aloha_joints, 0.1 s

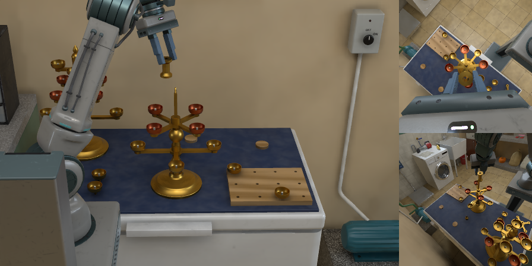R joints 59 26 53 84 -38 96 -49, 464 -250 410, -30 -28 -91, -69 72 1, 33. Torso joints 606. Base. Camera -1047 -278 1019, 87 -4 -49, -4 -100 1
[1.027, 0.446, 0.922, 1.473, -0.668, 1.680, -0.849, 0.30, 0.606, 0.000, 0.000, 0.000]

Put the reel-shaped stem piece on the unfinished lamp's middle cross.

[1.081, 0.419, 0.919, 1.520, -0.660, 1.639, -0.882, 0.01, 0.606, 0.000, 0.000, 0.000]
